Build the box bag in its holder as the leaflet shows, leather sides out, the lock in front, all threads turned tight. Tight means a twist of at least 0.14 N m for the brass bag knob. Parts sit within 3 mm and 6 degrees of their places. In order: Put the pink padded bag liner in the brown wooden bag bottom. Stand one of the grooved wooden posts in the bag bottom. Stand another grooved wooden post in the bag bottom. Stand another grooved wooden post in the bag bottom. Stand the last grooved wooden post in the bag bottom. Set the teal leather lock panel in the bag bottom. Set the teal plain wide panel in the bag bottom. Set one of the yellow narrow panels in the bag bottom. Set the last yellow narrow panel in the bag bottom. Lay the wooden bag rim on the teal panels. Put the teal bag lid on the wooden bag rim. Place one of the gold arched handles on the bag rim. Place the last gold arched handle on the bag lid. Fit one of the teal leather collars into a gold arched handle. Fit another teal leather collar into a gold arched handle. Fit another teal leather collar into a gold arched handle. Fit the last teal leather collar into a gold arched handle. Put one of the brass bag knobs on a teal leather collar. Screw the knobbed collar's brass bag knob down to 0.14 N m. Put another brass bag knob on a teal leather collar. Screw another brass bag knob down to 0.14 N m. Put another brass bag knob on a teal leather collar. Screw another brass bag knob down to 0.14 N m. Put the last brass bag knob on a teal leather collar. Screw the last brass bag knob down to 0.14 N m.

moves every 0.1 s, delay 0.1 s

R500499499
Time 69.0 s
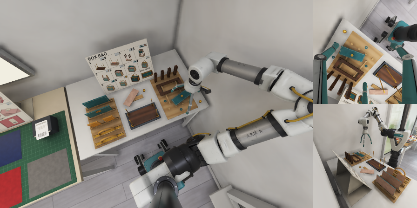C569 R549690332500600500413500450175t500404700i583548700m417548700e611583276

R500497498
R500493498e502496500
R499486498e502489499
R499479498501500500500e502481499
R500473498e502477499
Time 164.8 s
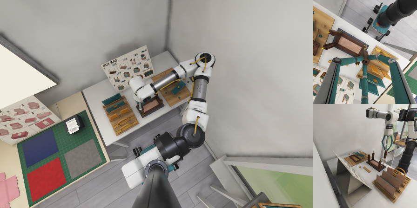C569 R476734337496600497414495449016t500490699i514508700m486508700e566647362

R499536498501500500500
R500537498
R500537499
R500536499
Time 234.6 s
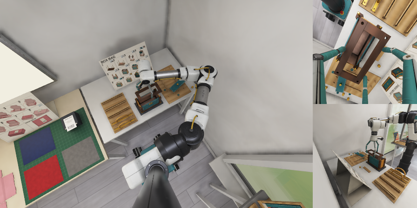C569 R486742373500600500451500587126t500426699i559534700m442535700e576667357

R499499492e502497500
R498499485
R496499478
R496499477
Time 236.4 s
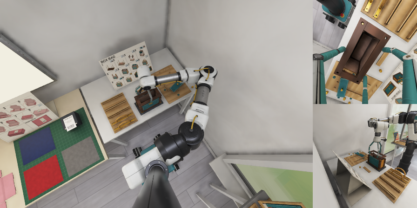C569 R485744365499600501451499587126t500426699i559534700m442535700e576668357

R499502498
R499503499
R499503499
R500505499
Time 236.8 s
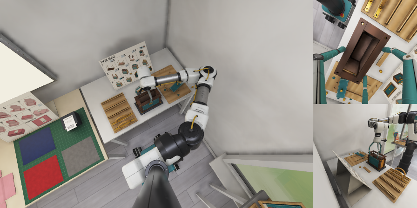C569 R484745365499600501451499587126t500426699i559534700m442535700e576669357

R500505498
R500506498
R500506499
R500506499
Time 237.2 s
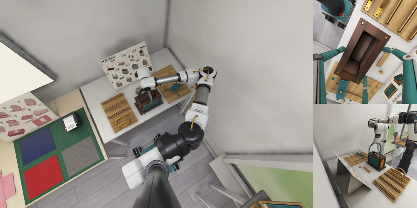C569 R485747365499600501451499587126t500426699i559534700m442535700e576669356

R500506499
R499506498
R499506498
R499505498
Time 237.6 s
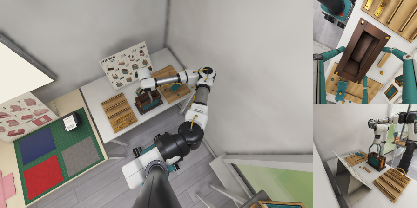C569 R485750365499600501451499587126t500426699i559534700m442535700e576671356

hold
hold
Rt500505501i499500500m500499500
Rt500502500
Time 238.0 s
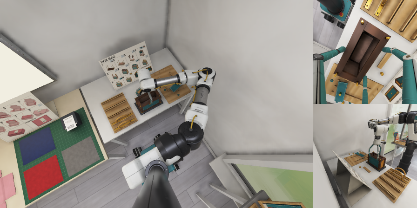C569 R484751365499600501451499587128t500426699i559535700m442535700e576671356

Rt500501500i500499500m500499500
Rt500499500i501499500m500499500
Rt500499500i502500500m499500500
Rt500498500i502500500m498501500
R500499499t500497500i503501500m496501500
Rt500492500i510505500m490505500
Rt500491500i512507500m488506500
Rt500496501
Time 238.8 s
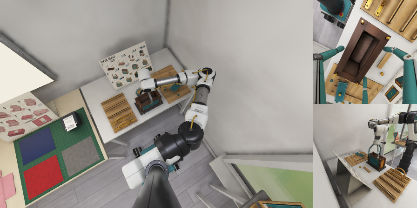C569 R485751365499600501451499587140t500419699i565537700m436538700e576671356

hold
R499497498t500504501i498499500m501498500
R500486499t500509500i492495500m507495500
R502474500501499500500t500510500i490494500m509495500
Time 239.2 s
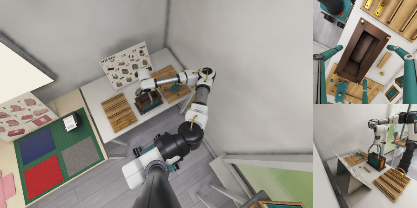C569 R485751365499600501451499587151t500418700i571541700m429541700e576671356

R512465506501498499500t500510500i490494500m509495500
R525464513501497498500t500510500i490494500m509495500
R539471522500496498500t500510500i490494500m509495500e533479487
R549480527500495498500t500510500i490494500m509495500e540481482
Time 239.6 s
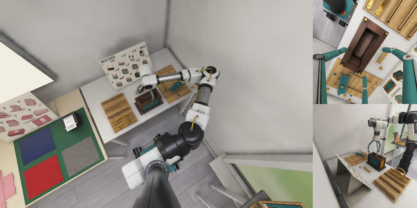C569 R490741368500600502449498586121t500433700i557533700m442534700e579667356

R555489531500495498500t500510500i490494500m509495500
R557496531501495498500t500511500i490494500m510494500
R557501532501495498500t500511500i490494500m510494500
R556506531501495498500t500511500i490494500m510494500
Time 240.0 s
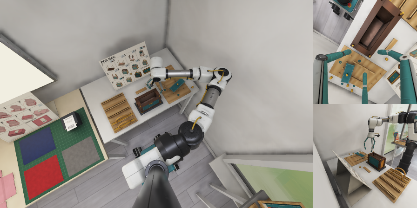C569 R507738378501600502444499583091t500447700i544525700m454526700e592662350

R554514530501495498500t500512500i489494500m510494500
R551523529501495498500t500512500i489494500m510494500
R550530528501495497500t500512500i489494500m511494500
R549533527501495497500t500513500i489494500m511494500
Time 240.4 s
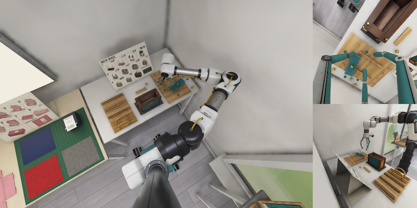C569 R525744389503600503439500579060t500463700i530517700m467519700e602661342

R549534527501495498500t500512500i495497500m511494500
R548533526501495498500t500507500i496498500m505497500
R545530524501496498500t500503499i497498499m503498499
R539526521502496498500i498499500
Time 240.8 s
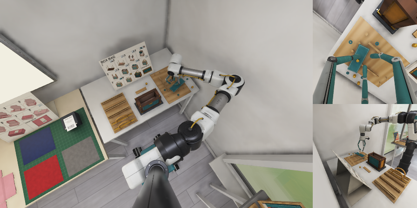C569 R542755398505600503434501575036t500476700i522512700m478513700e606662338

R531521518502497499500m501499500
R524516513501497499500
R515509507
hold
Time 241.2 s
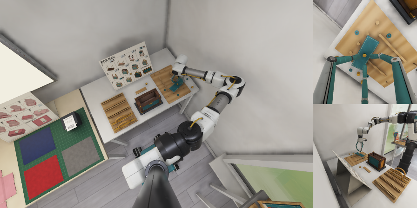C569 R552763404507600504432501573034t500477699i520512700m480512700e607664336

R502499500501500500500
R500498499
hold
hold
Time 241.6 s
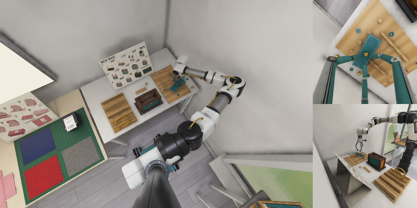C569 R553763405507600505431501573034t500477699i520512700m480511700e608664336

R498508499
R497518500500500499500
R497526500e490507509
R498528500
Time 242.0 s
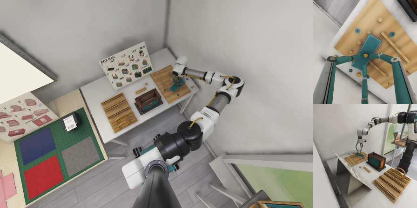C569 R553767405507600505431501573034t500477699i520512700m480511700e607664337

R499524499
R500518498
R500511498
hold
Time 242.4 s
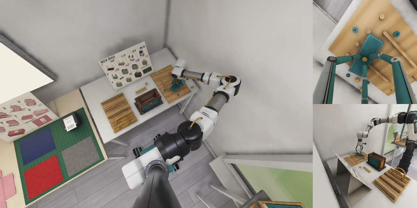C569 R553775405507600504431502573034t500477699i520512700m480511700e605666339

R499500499
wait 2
Rt500503501i496498501m504498501
hold
Rt500504501i495497500m505497500
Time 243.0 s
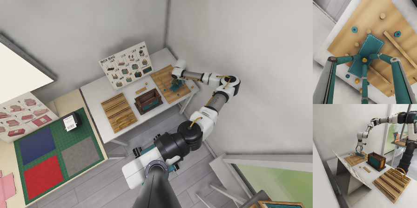C569 R553776405507600505431502573029t500479700i518511700m482510700e604667339

Rt500505501i494496500m506496500
Rt500506500i494496500m506496500
Rt500507499i494496499m507496499
Rt500507499i495498499
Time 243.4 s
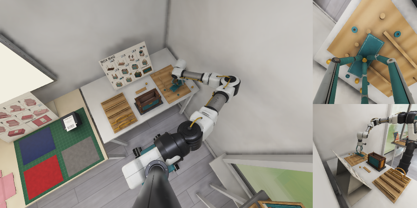C569 R553776405507600505431502573014t500485701i512506700m489506700e604667339

Rt500508498i493497498m505498498
Rt500509498i492495498m507496498
Rt500510497i492494497m509495497
Rt500510497i491493497m509494497
Rt500511496i491492496m509493496
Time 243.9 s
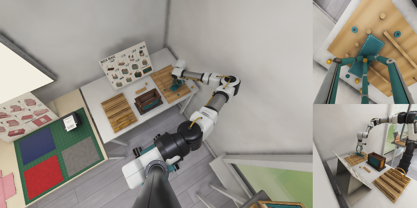C569 R553776405507600505431502573011t500489700i511507701m490507700e604667339

Ri492491496
hold
R499492498
R499481498
R495466495499501500500
R487453490499503500500
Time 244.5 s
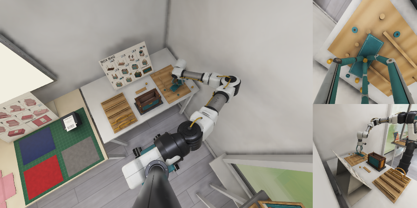C569 R553774405507600505431502573011t500489700i511507701m490506700e605666338

R476447483499504501500
R466447476499505501500
R459451471499505502500
R456453469499505502500
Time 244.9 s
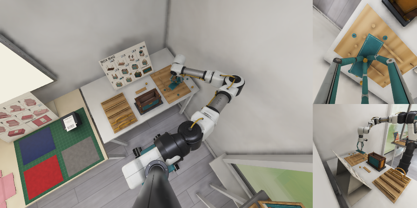C569 R546758401507600504434502575010t500489700i511506701m490506700e607662337

R455454468499505502500
R455453468499505501500e490492510
R453458467499505501500e486493513
R451466465498505501500e482495516
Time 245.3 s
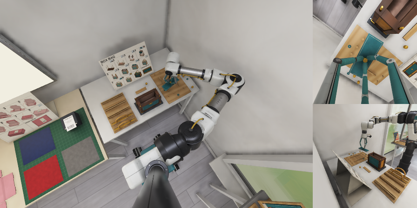C569 R531743391504600503439500579010t500489700i511506701m490506700e605661339

R447479463498505502500e478500518
R445490461499505502500e474504520
R443499460499505502500e470507521
R442504459499505502500e467509521
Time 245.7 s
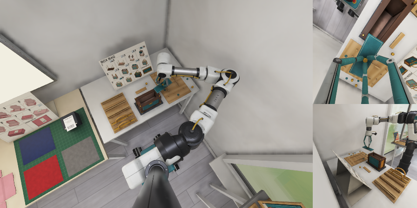C569 R514734380503600502443500582010t500489700i511506701m490506700e598659345

R444505461499505502500e465510520
R449506464499504502500e466510518
R457506468499503502500
R466505475500503502500
